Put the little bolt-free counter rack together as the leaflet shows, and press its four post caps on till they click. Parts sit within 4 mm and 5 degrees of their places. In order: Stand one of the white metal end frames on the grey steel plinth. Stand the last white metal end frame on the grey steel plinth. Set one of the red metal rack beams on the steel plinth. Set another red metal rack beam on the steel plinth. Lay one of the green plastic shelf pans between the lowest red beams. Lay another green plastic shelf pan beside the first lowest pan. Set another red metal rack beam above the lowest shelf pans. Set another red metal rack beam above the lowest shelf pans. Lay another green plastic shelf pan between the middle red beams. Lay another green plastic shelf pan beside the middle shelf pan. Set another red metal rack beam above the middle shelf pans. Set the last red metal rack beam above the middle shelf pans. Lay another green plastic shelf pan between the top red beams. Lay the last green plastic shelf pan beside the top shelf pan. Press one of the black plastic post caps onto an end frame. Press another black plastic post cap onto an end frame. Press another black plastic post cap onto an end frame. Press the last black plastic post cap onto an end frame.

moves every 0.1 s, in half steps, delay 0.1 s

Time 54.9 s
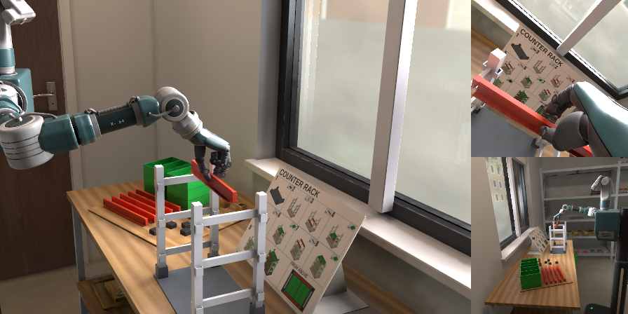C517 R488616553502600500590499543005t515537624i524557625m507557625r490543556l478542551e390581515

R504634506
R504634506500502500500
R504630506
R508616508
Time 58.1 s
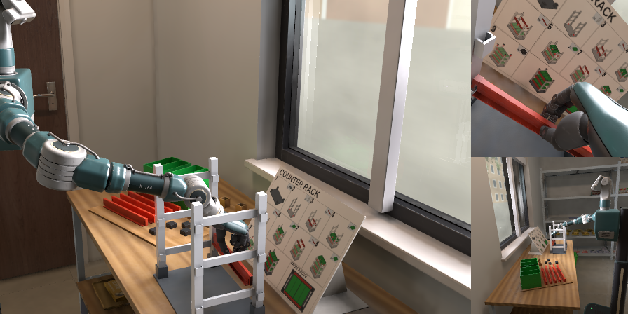C517 R501671560501600498592500539005t514537624i524557625m507557625r490543556l478542551e403598528

R502498500
hold
hold
hold
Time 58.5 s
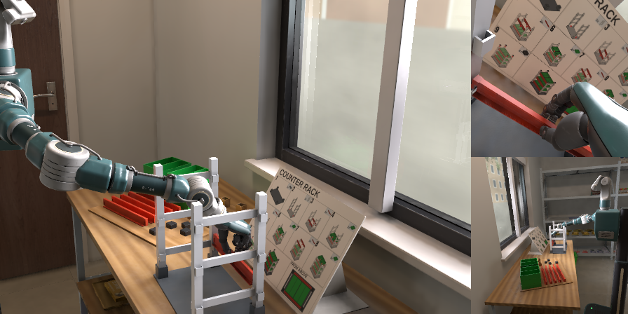C517 R502671560501600498591500542005t514537624i524557625m507557625r490543556l478542551e404599529

R498500502
R498502502502498498500
R498506502
R496510502502500500500
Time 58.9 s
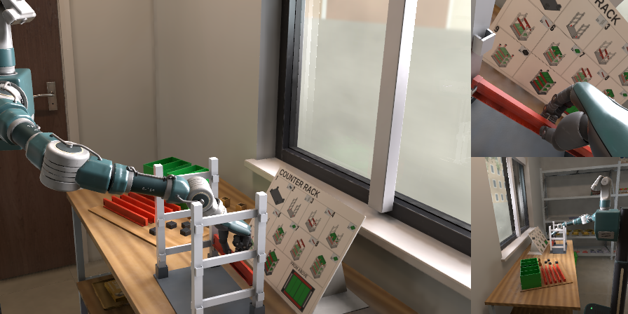C517 R502672560501600499590499543005t514537624i524557625m507557625r490543556l478542551e404599530

R496512504
R498512502
R498514502
R496516502
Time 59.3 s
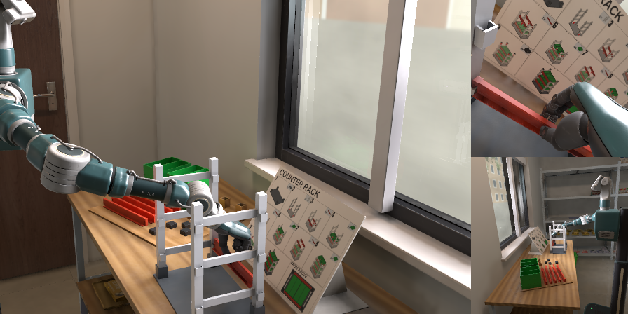C517 R502674560501600500590499543005t514537624i524557625m507557625r490543556l478542551e404601531

hold
hold
R496498502
hold
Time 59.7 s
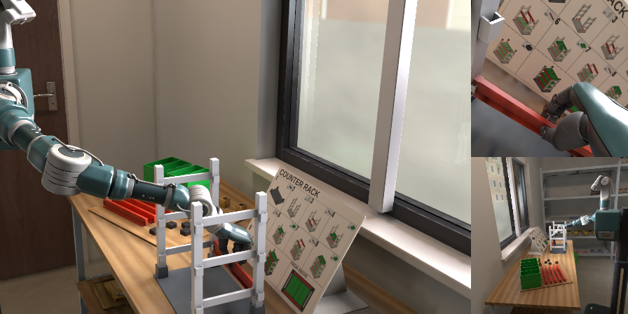C517 R502677560501600500591499543005t514537624i524557625m507557625r490543556l478542551e404602531

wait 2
Rt501512496i499495499m499494498
Rt500504499i500498500m500498500
R498496502t500499500i500501500m500501500
R498494502t500499500
R496474502t500498499i500502499m500502499
R494452502t500498500i500503500m500502500
R484438499500494498500t500495500i500505500m500504500r500499501l500499501
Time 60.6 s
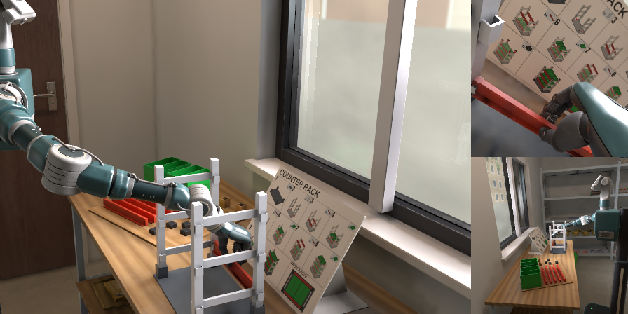C517 R502675560501600500590499543009t514534624i524558625m507559625r490543556l478542551e404601531

R470442495500488498500t500496500i500503500m500504500r500499502l500500503e475470467
R442456486500474496500i500502500r500498506l500499504
R415470479502460492500t501499500r500499504l501497504
R389478470502448490500t501500500r500498506l501498505
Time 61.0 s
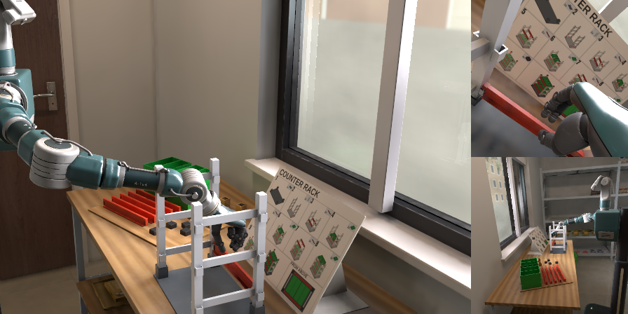C517 R497664558503600500586498551018t514530624i524563625m507563625r490542558l478541554e398595523

R375476468502442490500r500499505
R373476474502440490500
R376478484504440490500r500500502l500500502
R382482500504438490500
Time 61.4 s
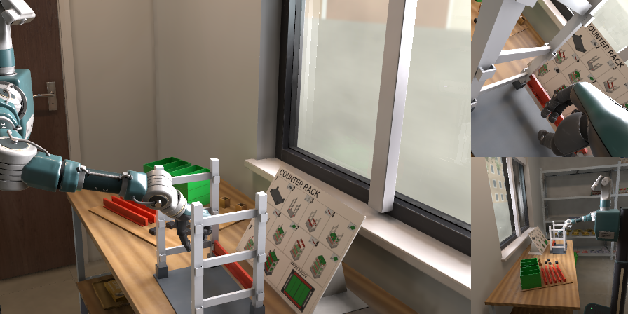C517 R473659552510599504560491580018t515530624i524563625m507563625r490540565l478539558e380591510

R388484512504438490500
R393488528502438488500
R396490542502440490500
R400492559502440490500
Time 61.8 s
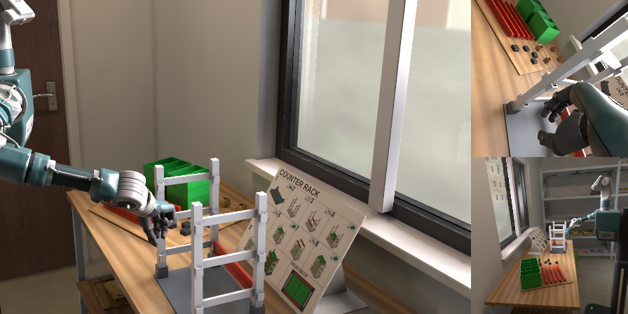C517 R447656554515598512514486598018t515530624i524563625m507563625r490540566l478539560e366582504

R403496571504438490500
R409498585502438490500
R413500595502438490500
R414502601502438490500
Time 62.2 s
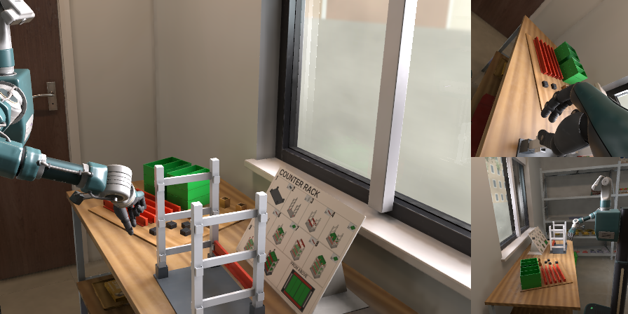C517 R428655570515597521471484594018t515530624i524563625m507563625r490540566l478539560e365581503

R414502601502440490500
R416500601502440490500
R416498599502440490500e549534520
R416498599502440490500
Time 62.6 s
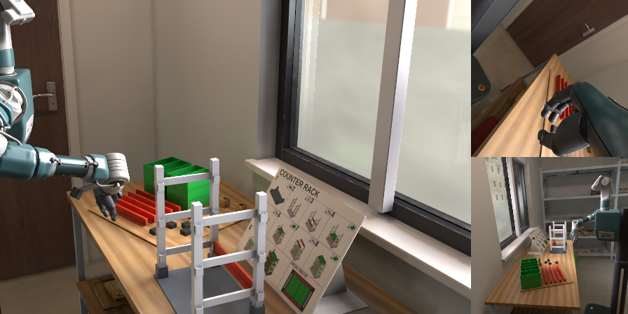C517 R410655590512595529432487572018t515530624i524563625m507563625r490540566l478539560e373588506

R418500601502440490500
R426506601502440490500
R438508602502440490500
R452512604504440490500e599568592
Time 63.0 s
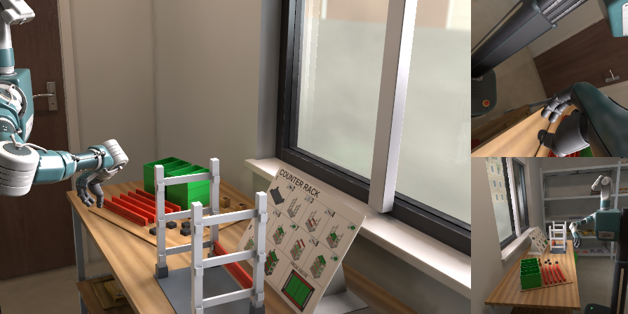C517 R394655611505594534407492536018t515530624i524563625m507563625r490540566l478539560e390601518

R466520607502442490500e602562614
R486526610502442488500e597556631
R500532610502440488500e585550645
R516540611502440488500e571538653
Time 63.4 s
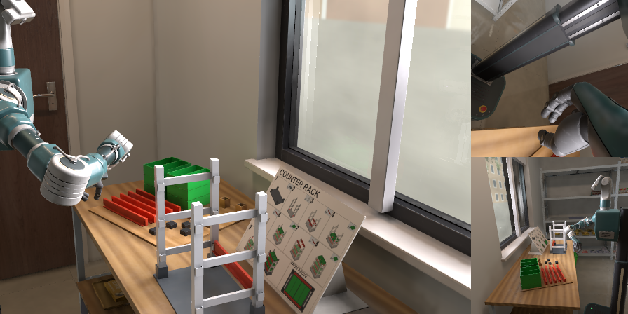C517 R389660633497593537400499494018t515530624i524563625m507563625r490540566l478539560e410613545

R530544613502440488500e556528658
R544550616502442488500e542518664
R550552614502442488500e528506663
R548548604502448488500
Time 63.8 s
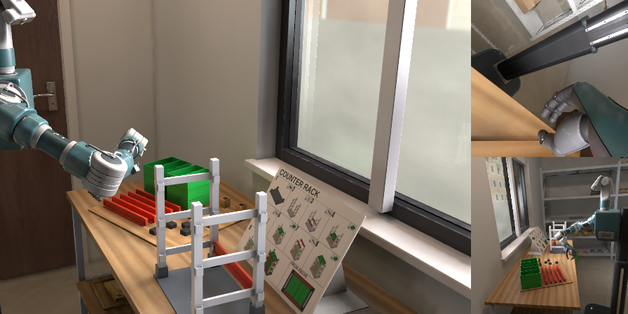C517 R394669654490593536410506457018t515530624i524563625m507563625r490540566l478539560e418617571

R541540589502454490500
R528528565502468492500
R519518541502480494500
R509510518502490496500
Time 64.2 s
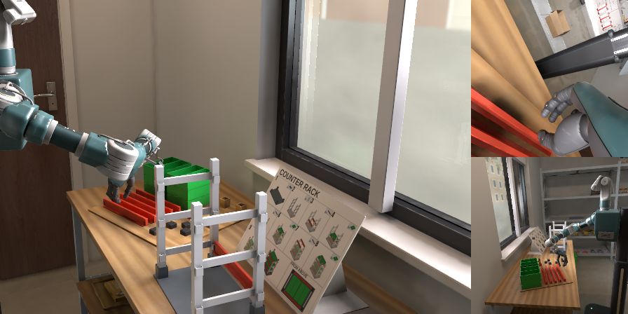C517 R403677672483593533429512430018t515530624i524563625m507563625r490540566l478539560e418617598

hold
hold
hold
hold
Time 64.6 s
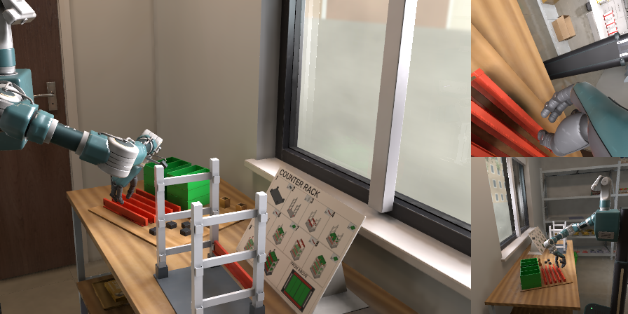C517 R404679675483593533433513427018t515530624i524563625m507563625r490540566l478539560e418616601

hold
R498502500
hold
hold
hold
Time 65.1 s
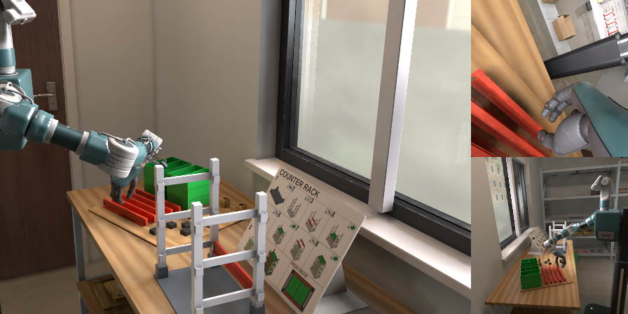C517 R404679675483593533433514427018t515530624i524563625m507563625r490540566l478539560e418617601

R498512500
R498526500
R498538500
R498540502
R496538500
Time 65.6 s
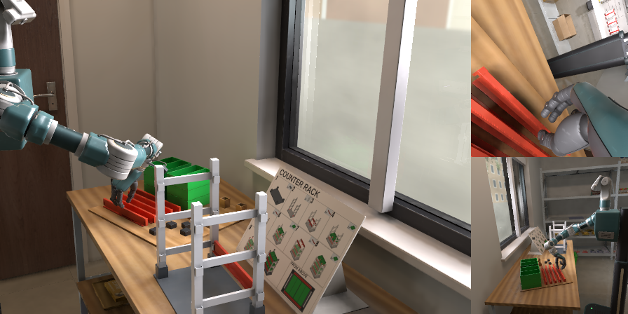C517 R404685674483593533433514427018t515530624i524563625m507563625r490540566l478539560e416620602

R496530500
R498518500
hold
hold
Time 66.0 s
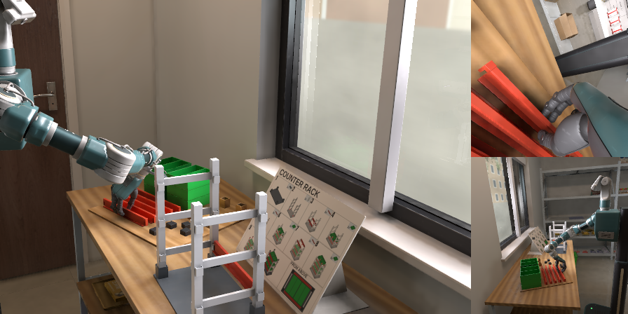C517 R404690674483593533433514427018t515530624i524563625m507563625r490540566l478539560e415622602

Rt500502500i500498500m500497500
Rt500504500i500496500m500495500
Rt500504500i500496500
Rt500504500i499495500m500495500
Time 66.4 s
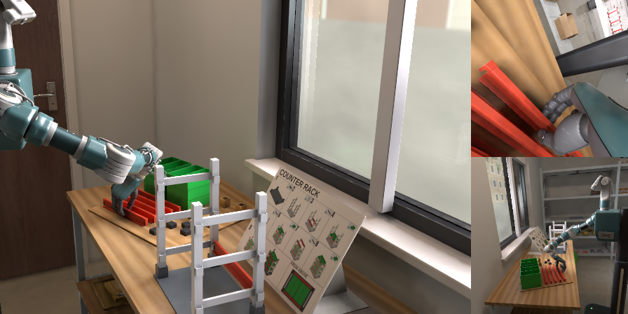C517 R404690674483593533433514427013t515533624i524560625m507560625r490540566l478539560e415621602

Rt500504500i499495500m500495500
Rt500504500i500499500m500495500
Rt500503499i500499499m500499499
Rt501509496i499496498m499497497r500500498l501500498
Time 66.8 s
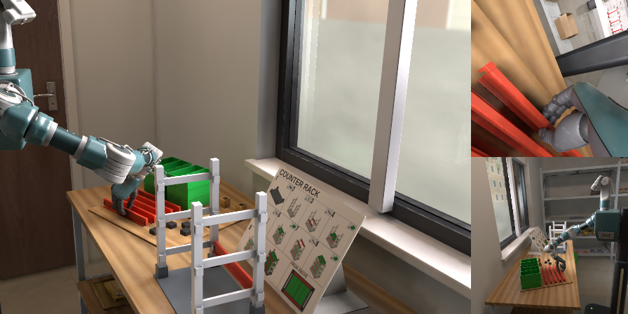C517 R404690674483593533433514427008t515534625i524558625m507556626r490540566l478539560e415621602

Rt501515494i498493497m499494496r500500497
Rl501500497
R498494500i499493498r500500497
R498474502t502513496m500493497r500500497l501500497e510484500
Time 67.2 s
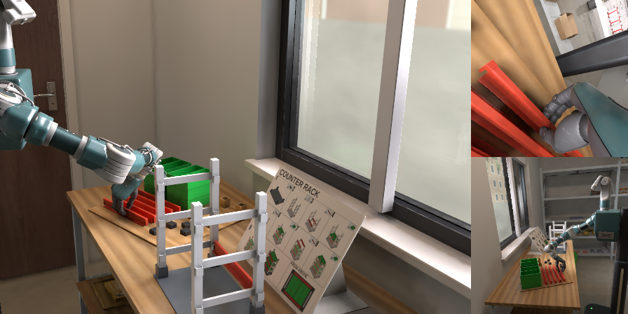C517 R404690674483593533433514427006t515537623i523557625m506557625r490540563l479539557e415621602

R498452502r500500497
R498440502r500500497l500500498
R498442500r500500497l500500498
R498464500
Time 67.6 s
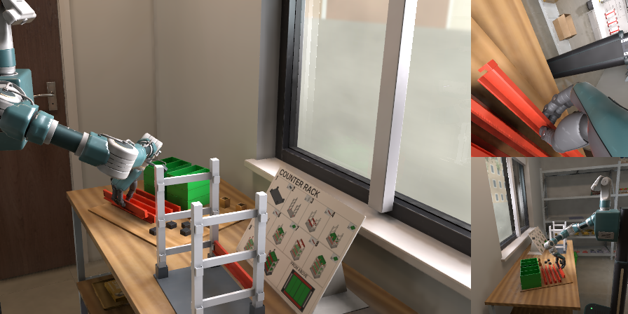C517 R404679674484593533433514427006t515537624i524557625m507557625r491540559l479539554e418617601

Rr500501498l500501498
hold
hold
R494498486500508500500r499501499l500501499
R489496470500518500500
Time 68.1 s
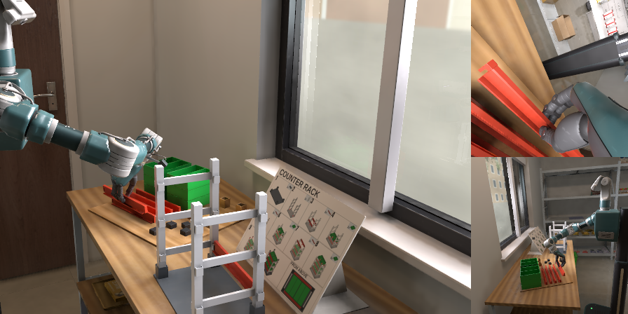C517 R404678675484593533433514427006t515537624i524557625m507557625r491541557l479540552e418616601

R484494445502532500500
R479492427502542502500r500502499l500501499e500508390
R473490409504550502500
R469490403504556504500
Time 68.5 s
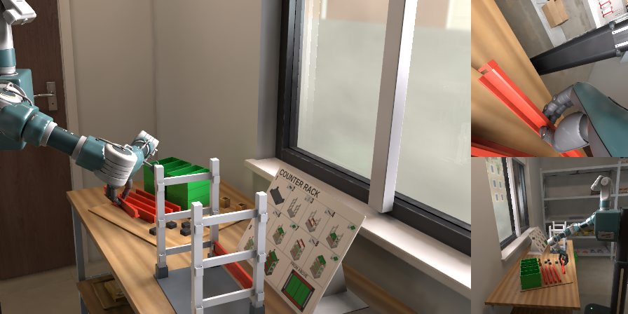C517 R402677664491593536419514443006t515537624i524557625m507557625r490542556l478541551e419618585

R467490401504558504500
R467490403502558504500
R467490403502558504500
R467490403502558502500
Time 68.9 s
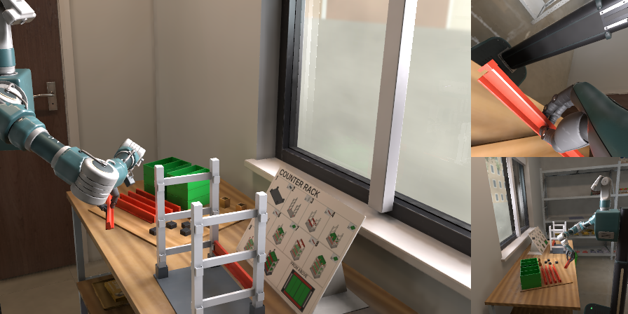C517 R396674644504592540403513481006t515537624i524557625m507557625r490543556l478542551e411618553

R467490403502558502500e415456363
R467490403504558502500e404442373
R469490405504558504500e394430382
R473490405504558504500
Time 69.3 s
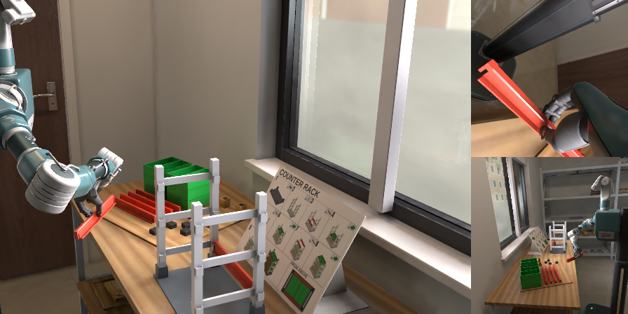C517 R390672623519591536403511523006t515537624i524557625m507557625r490543556l478542551e394610525

R481490409502558502500
R491490412502558502500
R501488416502556502500
R511490418502556502500
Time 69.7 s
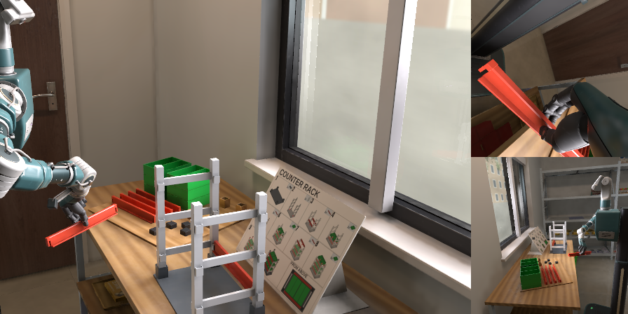C517 R387670603531591528422508561006t515537624i524557625m507557625r490543556l478542551e372592506

R521490423504558502500
R531490427504560502500
R540490431502558502500
R550490434502558502500
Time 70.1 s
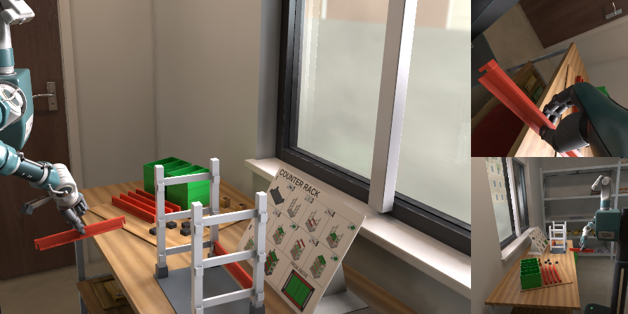C517 R392668586538591515454505588006t515537624i524557625m507557625r490543556l478542551e357573502

R562490438502558502500
R570488442502558502500e480484501
R574488449502554502500
R574490451502552502500
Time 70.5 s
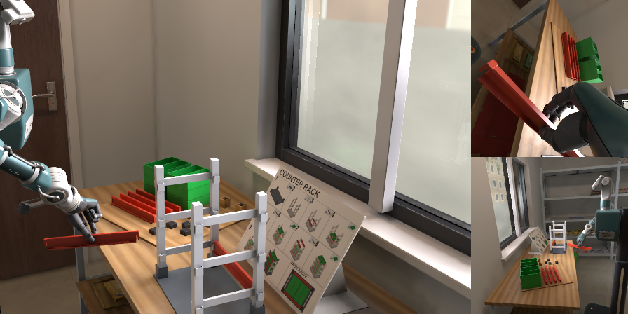C517 R405666572539592500494503600006t515537624i524557625m507557625r490543556l478542551e351566502

R570490452502550502500
R570490456502550500500e492520496
R572490454502552500500e490532494
R576488451502556502500
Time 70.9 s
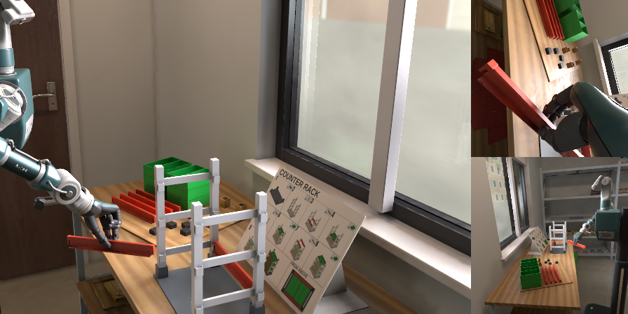C517 R420665561535593487530502595006t515537624i524557625m507557625r490543556l478542551e350567502

R580488447502558502500
R584488445502560502500
R582490443504558502500
R582488445502558502500
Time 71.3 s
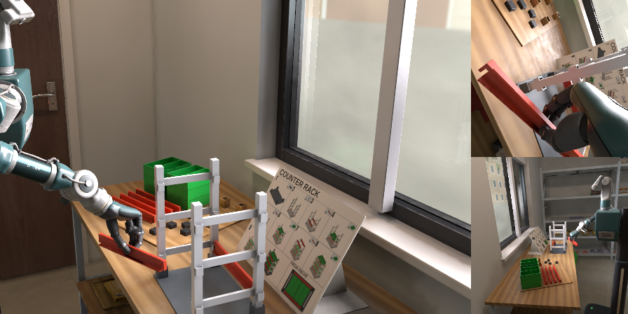C517 R439662547524594475569502572006t515537624i524557625m507557625r490543556l478542551e354575501

R576496453502552502500
R567510470500540500500
R552526488500524500500
R538534503500512500500
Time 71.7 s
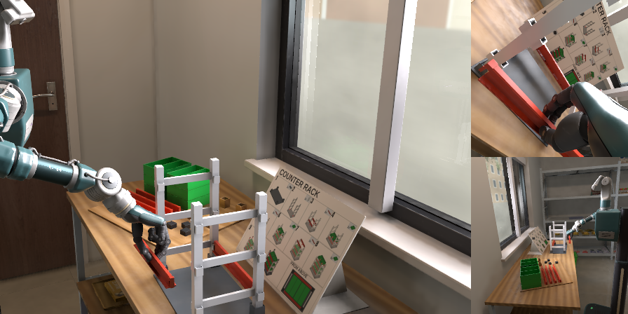C517 R453663539514594470588502548006t515537624i524557625m507557625r490543556l478542551e362580502

R522532509
R508516506
R500504504
hold
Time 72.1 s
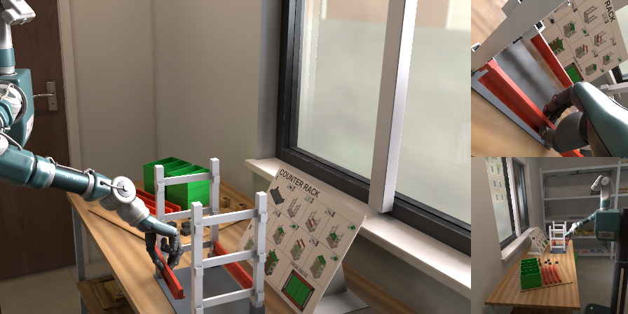C517 R459669539512595470590502543006t515537624i524557625m507557625r490543556l478542551e368584504

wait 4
R498496502
hold
hold
R496496502
hold
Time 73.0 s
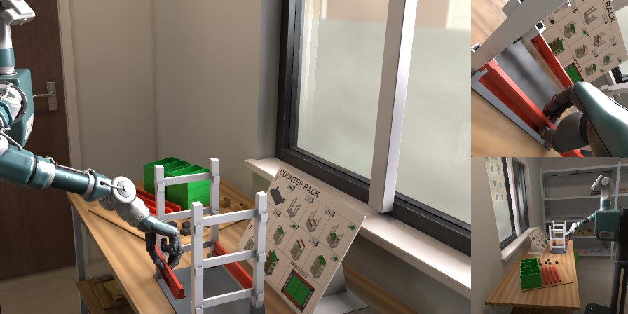C517 R459669539513594470590502543006t515537624i524557625m507557625r490543556l478542551e368584504

R498498502
R506502504498504500500
R514506508498508500500
R518508511498510500500
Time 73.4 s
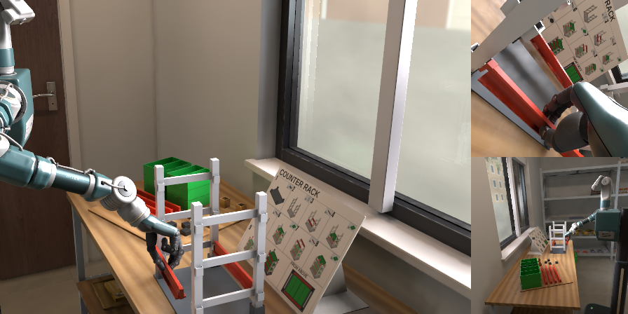C517 R460669540512594469591502542006t515537624i524557625m507557625r490543556l478542551e369585505

R518508511498508500500t501512496m499492496
R512504510498506500500
R504500514
R500496512498496498500
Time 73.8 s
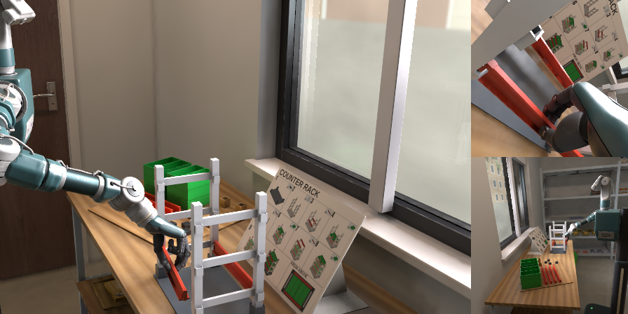C517 R463671542510594467593503537006t515537624i524557625m507557625r490543556l478542551e374588507

R504498510500492498500
R506498506500490500500
R508498506500490500500
R506498504500492500500
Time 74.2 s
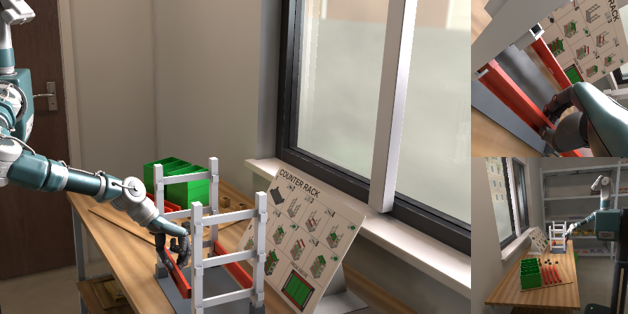C517 R465671543513594468590503543006t515537624i524557625m507557625r490543556l478542551e375588507

R502500500
R500500500500498500500
R498498500
hold
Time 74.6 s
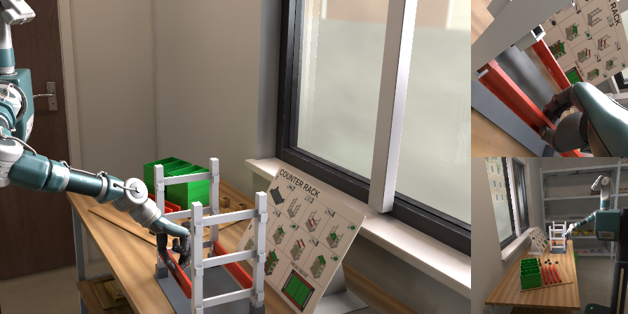C517 R466671543513594468589503545006t515537624i524557625m507557625r490543556l478542551e375588507

hold
hold
R498502502502498502500
R500506502
R500508502502498502500
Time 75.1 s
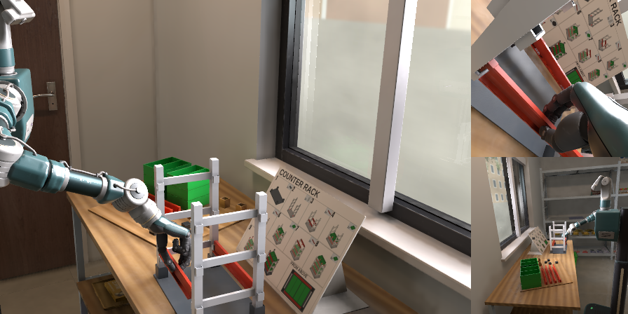C517 R466672543513594469589503545006t515537624i524557625m507557625r490543556l478542551e375588507

R498510502
R496512502
R496514502
R498516502
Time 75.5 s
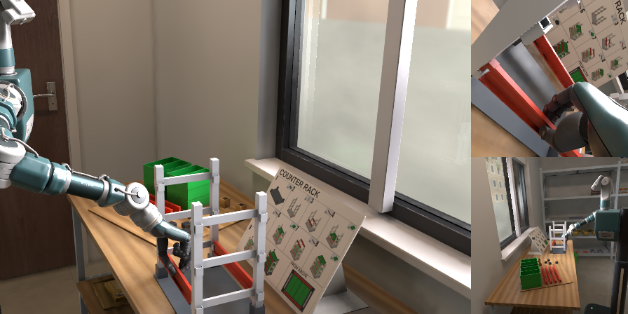C517 R466674543512595470589503546006t515537624i524557625m507557625r490543556l478542551e376589508

R498516504
R496510502
R496502502
hold
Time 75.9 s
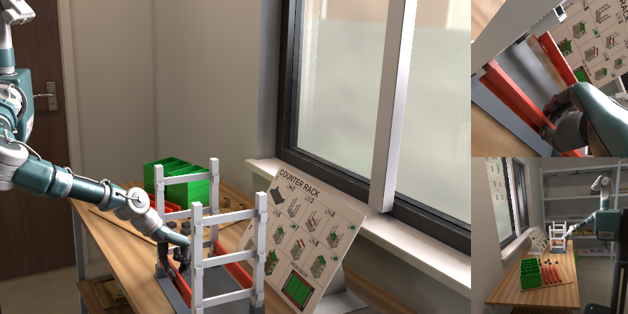C517 R466677543512595470589503546006t515537624i524557625m507557625r490543556l478542551e377590508

hold
R498500502t501506498i499496498m499496498
Rt501500500i500499500m500499500
Rt500499500i500501500m500501500
R496496502t500499500i500502500m500502500
R496478502t500498500i500502500m500502500
R496454502t500501500i500499500m500499500
R486434500500498498500t500498500i500503500m500503500
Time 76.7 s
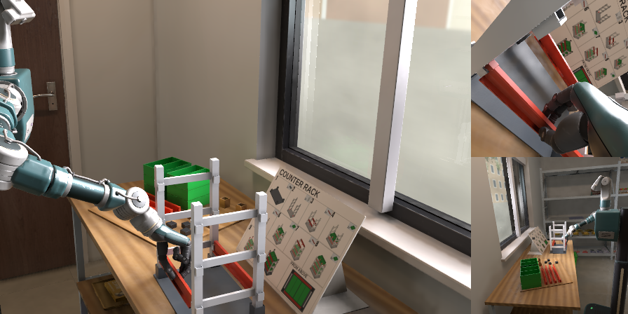C517 R466676543512595470589503546010t515534624i524560625m507559625r490543556l478542551e376590508

R470428499500494498500t500498500r500500503l500500503
R438432496498486498500t500497500m500504500r500499504l500499503
R408438497498476496500r500498507l501498506
R390442512500468492500r500499503l500499503e395446478
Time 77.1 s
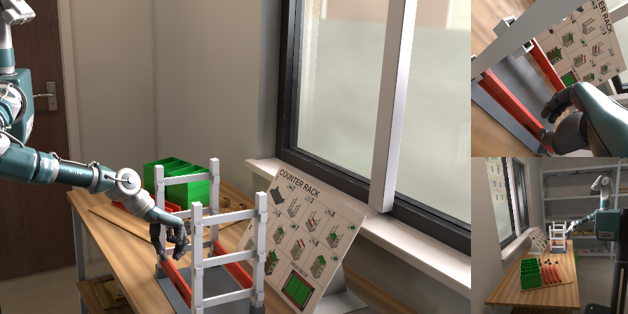C517 R460662542515594470586502550015t515532624i524562625m507562625r490543558l478542553e367583504

R391444536500462490500r500500502
R409452573500460490500r500500502l501499503
R430466602498460492500
R460482623498460492500t500499501r500500502l501499503
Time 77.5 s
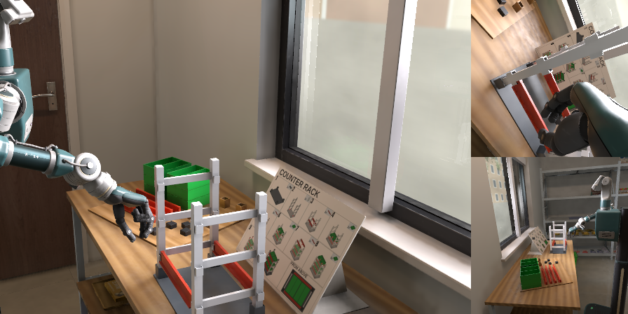C517 R439650549528593475571497570016t515532624i524563625m507563625r490541562l478540556e347573501

R482494629500464492500r500500502
R493500634500468494500
R497500634500468494500r500499501
R499500634500468492500r500499501
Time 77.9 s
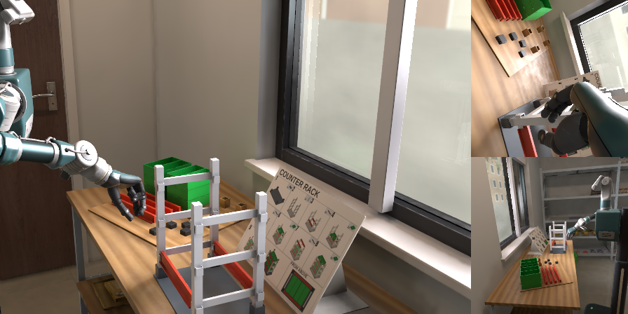C517 R434648575539591483550494586017t515531625i524563625m507563625r490541565l479539559e356577501

R499500634500470492500
R497500634500470492500
R497498632500470492500e604546552
R497500630498470492500
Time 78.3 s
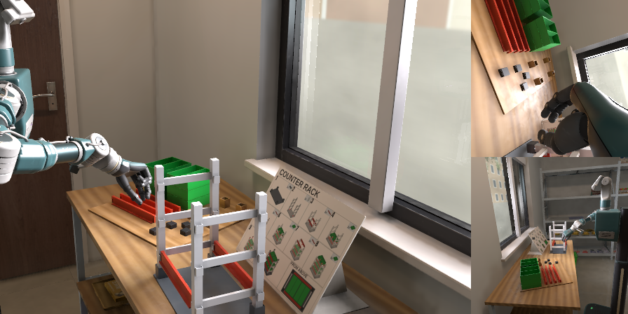C517 R434648603547588493530492595017t515531625i524563625m507563625r490540566l479539559e377588508

R499498630498468492500
R497500632500468492500
R499500632500470492500
R497500630500470492500
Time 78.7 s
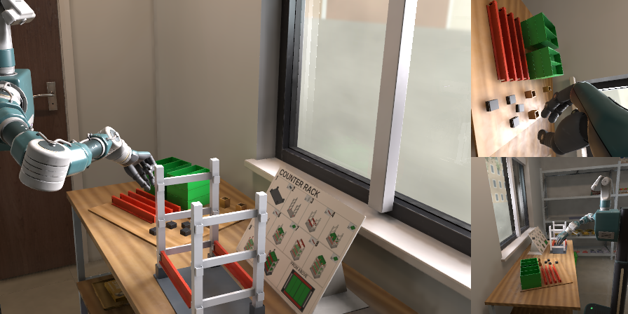C517 R434648630552586503507492599017t515531625i524563625m507563625r490540566l479539559e399597524

R497498630500468492500e573512599
R499498630500468492500e566504602
R499500632500470492500e558502606
R499500630500470492500e550496612
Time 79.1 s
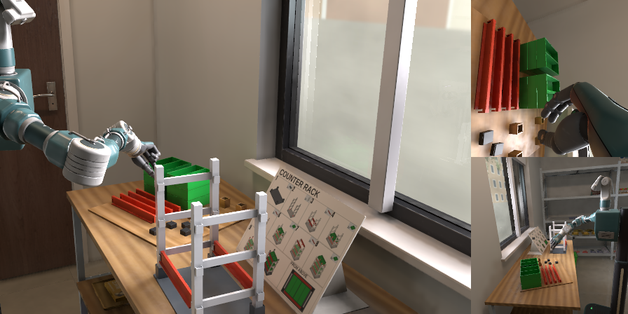C517 R434648658554583515484492598017t515531625i524563625m507563625r490540566l479539559e415601546

R497500630500470492500
R499500630500468492500
R499500630500468492500
R501498630500470492500
